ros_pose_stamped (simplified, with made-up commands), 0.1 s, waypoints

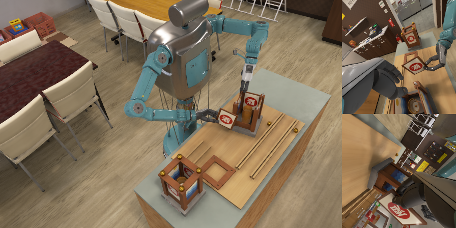R 403 -160 958, 95 24 -20, -25 97 -2, 0, tips 15 40 124, 20 55 125, 5 55 125. L 456 -16 1140, -14 1 -99, -55 83 9, 22, tips 15 -29 124, 21 -65 125, 5 -66 125. Base. Camera 971 -1005 2101, -52 45 -73, 73 68 -10
right_pose: {position: {x: 0.4033, y: -0.1597, z: 0.9584}, orientation: {x: -0.102, y: 0.767, z: 0.073, w: 0.629}}
right_gripper: {position: 0.0000}
right_thumb: {thumb_x: 0.0154, thumb_y: 0.0401, thumb_z: 0.1240}
right_index: {index_x: 0.0200, index_y: 0.0550, index_z: 0.1250}
right_middle: {middle_x: 0.0047, middle_y: 0.0548, middle_z: 0.1249}
left_pose: {position: {x: 0.4556, y: -0.0165, z: 1.1403}, orientation: {x: 0.291, y: -0.954, z: -0.027, w: 0.068}}
left_gripper: {position: 0.0218}
left_thumb: {thumb_x: 0.0147, thumb_y: -0.0286, thumb_z: 0.1244}
left_index: {index_x: 0.0214, index_y: -0.0653, index_z: 0.1251}
left_middle: {middle_x: 0.0045, middle_y: -0.0655, middle_z: 0.1248}
base: {forward: 0.0000, left: 0.0000, turn_left: 0.000}

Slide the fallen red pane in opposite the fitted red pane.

right_pose: {position: {x: 0.4034, y: -0.1596, z: 0.9582}, orientation: {x: -0.099, y: 0.768, z: 0.075, w: 0.628}}
right_thumb: {thumb_x: 0.0173, thumb_y: 0.0552, thumb_z: 0.1177}
right_index: {index_x: 0.0197, index_y: 0.0430, index_z: 0.1201}
right_middle: {middle_x: 0.0048, middle_y: 0.0501, middle_z: 0.1227}
left_pose: {position: {x: 0.4598, y: -0.0467, z: 1.1394}, orientation: {x: 0.256, y: -0.964, z: -0.026, w: 0.071}}
left_thumb: {thumb_x: 0.0148, thumb_y: -0.0294, thumb_z: 0.1244}
left_index: {index_x: 0.0214, index_y: -0.0644, index_z: 0.1251}
left_middle: {middle_x: 0.0036, middle_y: -0.0647, middle_z: 0.1258}
base: {forward: 0.0000, left: 0.0006, turn_left: 0.000}
